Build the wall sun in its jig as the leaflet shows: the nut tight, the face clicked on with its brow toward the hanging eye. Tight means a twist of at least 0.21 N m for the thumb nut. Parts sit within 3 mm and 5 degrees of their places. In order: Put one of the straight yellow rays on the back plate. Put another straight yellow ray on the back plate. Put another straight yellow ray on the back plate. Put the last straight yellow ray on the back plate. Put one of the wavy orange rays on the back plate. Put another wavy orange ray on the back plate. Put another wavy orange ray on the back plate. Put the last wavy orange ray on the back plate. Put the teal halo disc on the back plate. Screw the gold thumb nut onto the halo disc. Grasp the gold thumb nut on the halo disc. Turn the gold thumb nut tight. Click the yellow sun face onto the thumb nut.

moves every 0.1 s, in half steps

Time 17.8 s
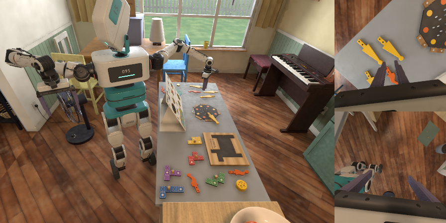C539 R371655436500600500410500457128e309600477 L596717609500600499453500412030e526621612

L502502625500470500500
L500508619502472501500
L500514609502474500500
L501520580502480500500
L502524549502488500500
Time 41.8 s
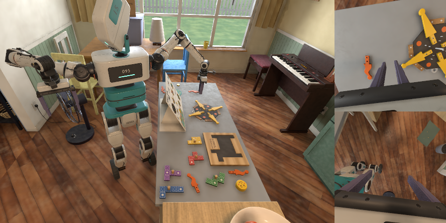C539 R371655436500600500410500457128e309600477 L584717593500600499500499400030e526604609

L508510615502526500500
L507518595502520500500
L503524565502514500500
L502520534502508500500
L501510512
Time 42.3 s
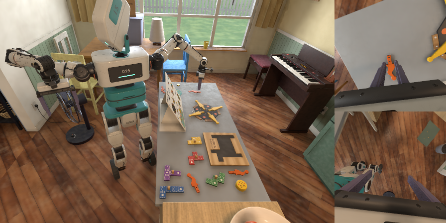C539 R371655437500600500410500457128e309600477 L585721615500600499484499401030e523612613

hold
hold
hold
hold
hold
L502500500
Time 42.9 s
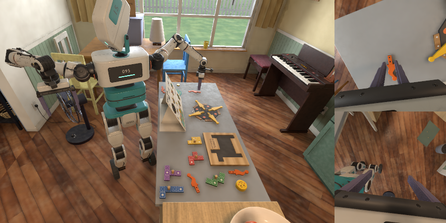C539 R371655436500600500410500457128e309600477 L585722616500600500484500401030e523612613

hold
hold
hold
L500508500
L500518500500502500500
L500534500
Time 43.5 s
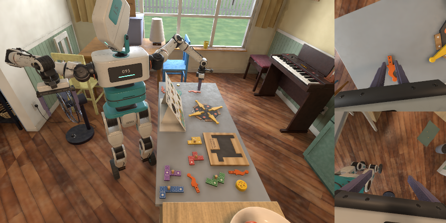C539 R371655436500600500410500457128e309600477 L586724616500600500484500401030e524613613

L500544500
L500536500
L500522500
L500510500
hold
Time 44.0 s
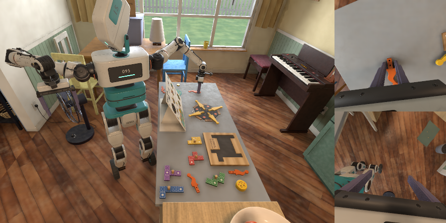C539 R371655436500600500410500457128e309600477 L586732616500600500483500401030e526618612

hold
L500500500500500500470
hold
hold
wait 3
L500498500
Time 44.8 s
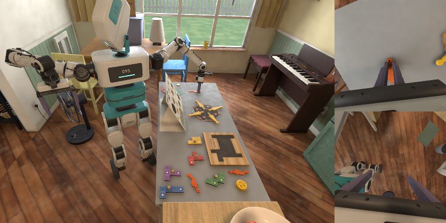C539 R371655436500600500410500457128e309600477 L586732616500600500483500401016e526618612

L500484498
L501466494500506500500
L505446470500524502500
L508434440500546502500
L514450412500568500500
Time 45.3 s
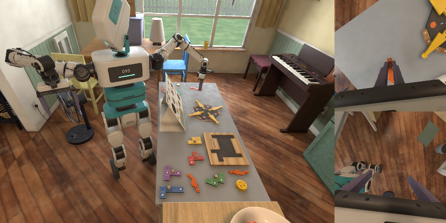C539 R371655436500600500410500457128e309600477 L587719606500600501459501409016e524611612

L517476393498582500500
L517492385499588502500
L517498385500590500500
L517500383500590500500
L517500385498590500500
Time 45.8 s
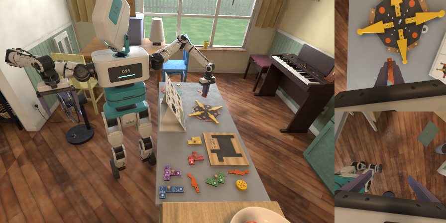C539 R371655436500600500410500457128e309600477 L592717574500600501404500473016e533612606

L518504387498588500500
L517508391498584500500
L512524413500568500500
L510540440500548498500
L505540470500524498500
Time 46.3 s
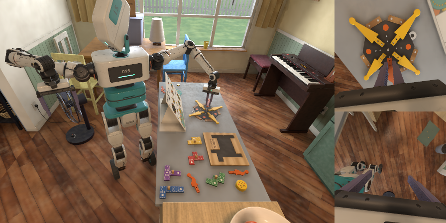C539 R371655436500600500410500457128e309600477 L595724551500600500407500536016e547618595

L502530491
L500514500
hold
L500500500500500500500
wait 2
L500502500500502500500
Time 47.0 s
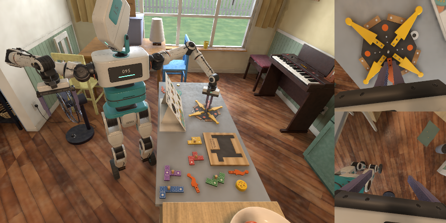C539 R371655436500600500410500457128e309600477 L595727550500600500407500536016e548619593

L500506500500504500500
L500510498
L500512500
L498510500
L500508500
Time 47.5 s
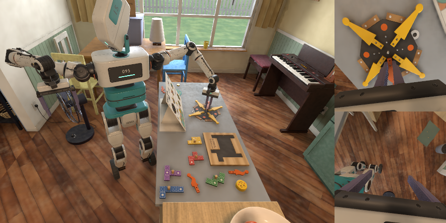C539 R371655436500600500410500457128e309600477 L595729550500600500407500538016e549620592

L500504500
hold
hold
L500502500500500500510
L500502500500500500505
hold
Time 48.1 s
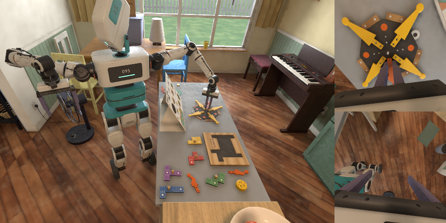C539 R371655436500600500410500457128e309600477 L595730550500600500407500538025e550620592

hold
hold
hold
L500492500
L500482500
L500466502
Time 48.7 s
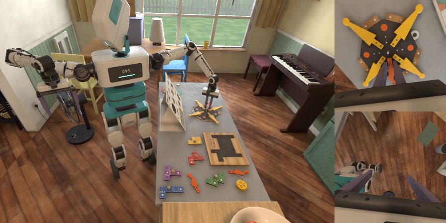C539 R371655436500600500410500457128e309600477 L595728550500600500407500538021e549619593

L500450500e482496521
L500448500
L500460500
L498478500
L500492500
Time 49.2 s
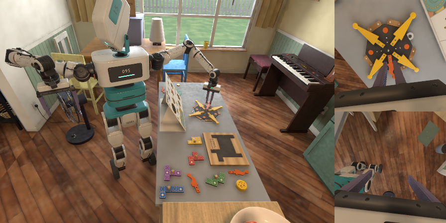C539 R371655436500600500410500457128e309600477 L595717550500600500407500538021e545618597

hold
hold
hold
B501500496
B506500485
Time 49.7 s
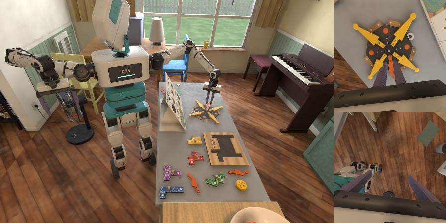C539 R370655437500600500409500458128e308600477 L595717549500600500408500539021e546618596

B514500469
R500502498 L501500494 B521499454
B525498443
B528498436
R498500500 L500500500 B529499434
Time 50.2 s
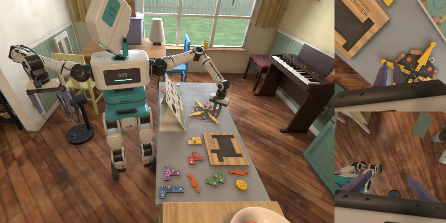C539 R356655439500600500403500477128e305600490 L600717501500600500418500557021e560618563

B528499436
B525498443
B520499454
L499498502 B514499467
B507500483
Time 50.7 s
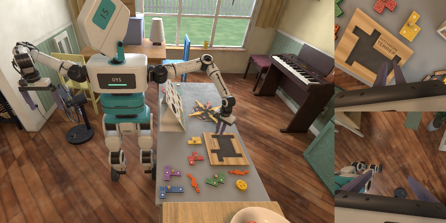C539 R345655442500600500400500495128e303600503 L596717460500600501429500571021e568618524

R502498501 L501500506 B506500496
B515500501
B529500501
B543500500
B553500500
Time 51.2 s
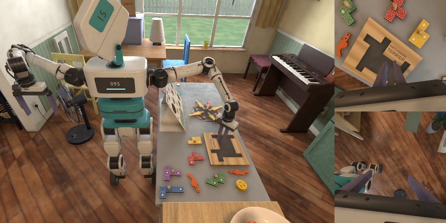C539 R346655427500600500400500495128e304600492 L596717446500600500429500571021e568618511

B557500499
B556500499
B550500500
B541500500
B528500500
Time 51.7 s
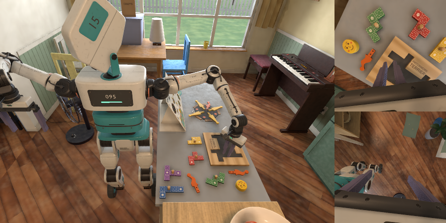C539 R347655399500600500400500495128e305600463 L598717418500600500429500571021e570618482

B513500500
B502500505
B498500515
R500500500 B499500529
B500500541
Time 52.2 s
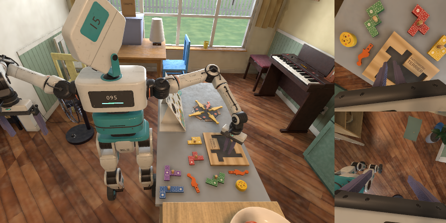C539 R351655393500600500401500489128e306600454 L600717427500600500425500566021e569618485

L500500500 B501500552
R502500500 L501500504 B501500561
B501500568
B500500571
B500500572
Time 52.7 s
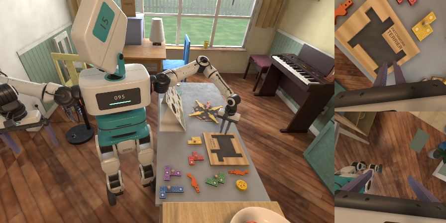C539 R372655373500600500407500464128e312600422 L604717469500600500411500545021e560618516

B500500570
B500500565
B500500558
B500500550
B500500539
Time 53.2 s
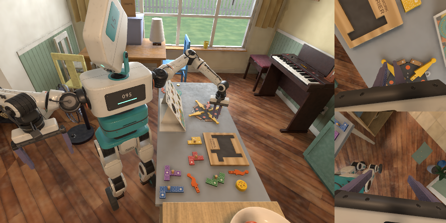C539 R394655361500600500417500444128e325600393 L598717507500600500403500524021e543618544

L500500498 B500500526
R498500500 B500500512
L501500498
R498500500
hold
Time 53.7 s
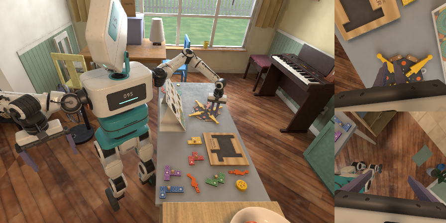C539 R397655360500600500419500442128e328600388 L597717512500600500402500520021e539618549

L500500500
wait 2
L494500485500498500509
L487500464500496500500
L478500433500494500500
L469500405500490500500
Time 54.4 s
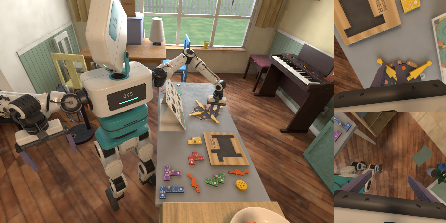C539 R397655360500600500419500441128e328600388 L594717504500600500402500518030e541618548

L463500390500488500500
L459500382500488500500
L459500380500486500500
L459500380500486502500
L459500380499488502500
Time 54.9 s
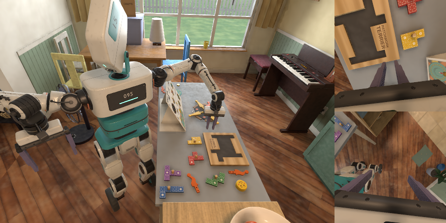C539 R397655360500600500419500441128e328600388 L582717472500600501400500505030e553625536

L459500380498488500500
L459500380500486500500
L460500380500486500500
L461500382498488500500e538530402
L459500380498488500500e532522393
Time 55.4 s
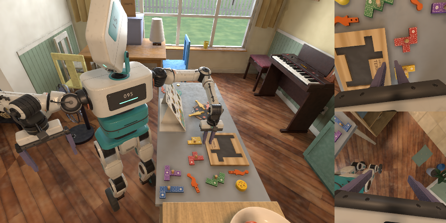C539 R397655360500600500419500441128e328600388 L571717438500600500400500493030e566635512

L459500380500486500500
L459500380500486500500
L460500380498488499500
L459500380498488499500
L459500382498488500500
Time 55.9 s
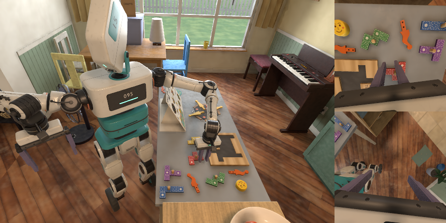C539 R397655360500600500419500441128e328600388 L559717405500600500402500480030e568642479

L459500382500488500500
L462506386500488498500
L465514397498490499500e460506403
L474522426498492500500e465506432
L487526454
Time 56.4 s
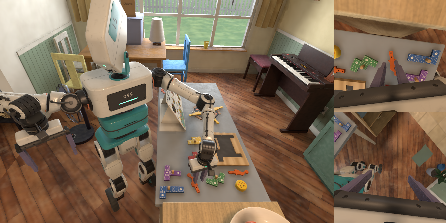C539 R397655360500600500419500441128e328600388 L549720376500600501405500470030e558645450

L495518479498498499500
hold
hold
hold
L504508501
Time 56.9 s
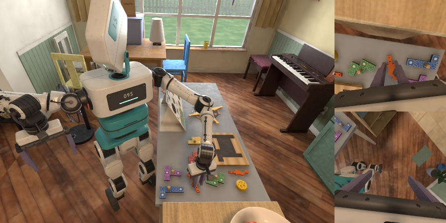C539 R397655360500600500419500441128e328600388 L548722374500600500405500469030e557646448

L506520501
L504534499
L500542500
L500536500
L500524500
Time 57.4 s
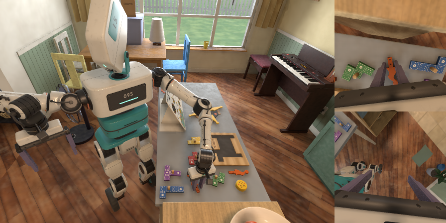C539 R397655360500600500419500441128e328600388 L549731374500600501405500469030e555650447

L500510500
hold
L500500500
hold
L500500500498500500470
hold
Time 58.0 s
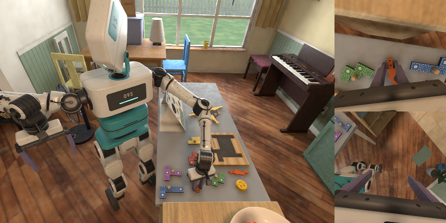C539 R397655360500600500419500441128e328600388 L549732374500600500405500469030e555651447

hold
hold
hold
hold
L500498500
L500482502502498500500
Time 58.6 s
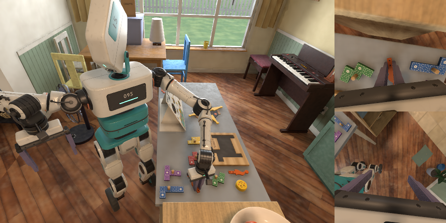C539 R397655360500600500419500441128e328600388 L549732374500600499405500469016e555651448

L502464508500496500500
L508444531500486500500
L514432558500474502500e541466558
L522450589500460502500
L526478615502448501500
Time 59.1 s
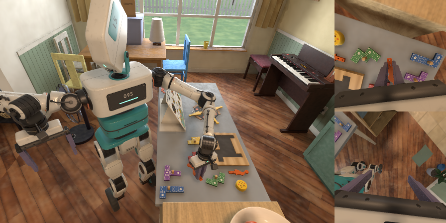C539 R397655360500600500419500441128e328600388 L552718386500600499413500451016e564645461

L529494627502442501500
L531500628502442501500
L530502631502442501500
L530502631502442501500
L531500628500442502500
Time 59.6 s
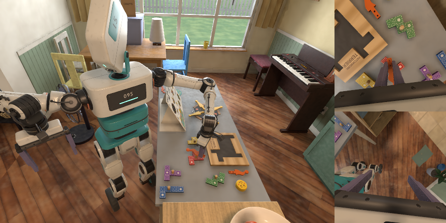C539 R397655360500600500419500441128e328600388 L561718421501600499452500412016e569642496

L531500628500442502500
L529500629502442501500
L529502627502442501500
L531502626500442500500
L529500627500442500500
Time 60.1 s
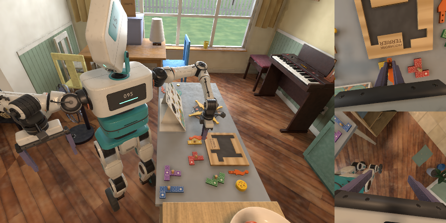C539 R397655360500600500419500441128e328600388 L569718457500600499507499400016e559629529

L529498627502444501500e438450583
L531500626502444501500e437456569
L531500626500442500500
L529500629500442500500
L531500626502444500500
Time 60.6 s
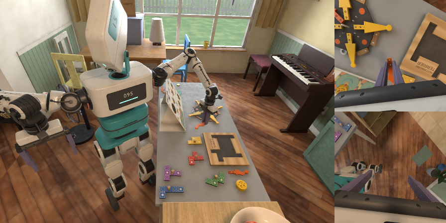C539 R397655360500600500419500441128e328600388 L578718493500600499559499419016e540615548

L531500626502444500500
L530502624502444500500
L528504617500448500500
L522522591500460500500e484506510
L515538562502472500500
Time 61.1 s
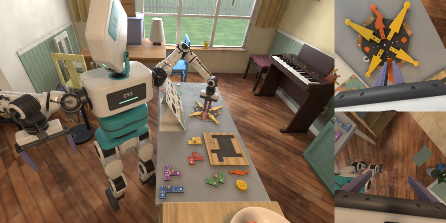C539 R397655360500600500419500441128e328600388 L586720525500600499590500457016e530611554

L507540529502486500500
L502532508
L500518500
hold
hold
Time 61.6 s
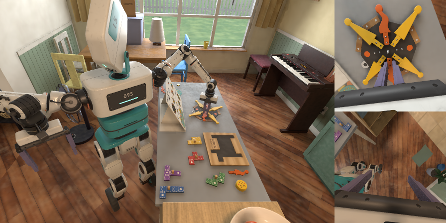C539 R397655360500600500419500441128e328600388 L587727529500600500593500463016e533613553

L500498500
hold
L500502500
L500506500500502500500
L500508498
L500510498
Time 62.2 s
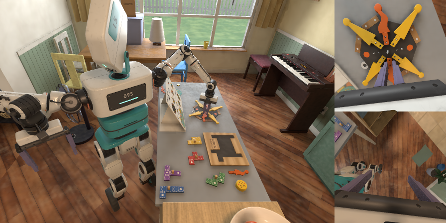C539 R397655360500600500419500441128e328600388 L587728528500600500593500462016e533613552

L498510500
L500510500
hold
hold
hold
L500502500498500500510
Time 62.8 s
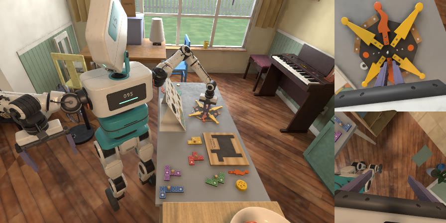C539 R397655360500600500419500441128e328600388 L587730529500600500593500462016e534614552

L500502500498500500505
L500502500500500500500
hold
L500492500
L500476498
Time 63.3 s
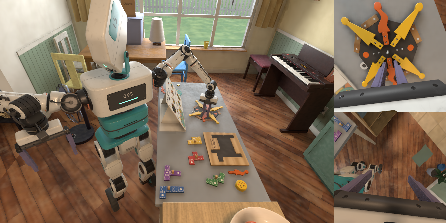C539 R397655360500600500419500441128e328600388 L587729528500600500593500462026e534614552

L501458485500504500500
L504442466500510500500
L510446438500516502500
L515468408500524502500
L516488387500530500500e549530474
